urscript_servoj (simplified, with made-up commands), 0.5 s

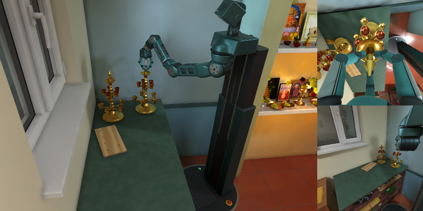R joints 72 64 71 12 -96 168, 287 -562 367, 1 0 -100, -59 81 0, 24, tips 0 -21 152, 18 10 152, -17 10 152. Torso joints 680. Base. Camera 948 925 1019, -40 -76 -51, -89 45 3
servoj([1.2583, 1.1171, 1.2449, 0.2054, -1.6838, 2.9252])
rq_move(214)
set_thumb([0.000, -0.021, 0.152])
set_index([0.018, 0.010, 0.152])
set_middle([-0.017, 0.010, 0.152])
set_torso([0.680])
set_base([0.000, 0.000, 0.0000])

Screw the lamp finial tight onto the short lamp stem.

servoj([1.3238, 1.2287, 0.9679, 0.6367, -1.7993, 2.2959])
rq_move(207)
set_index([0.019, 0.011, 0.153])
set_middle([-0.018, 0.010, 0.153])
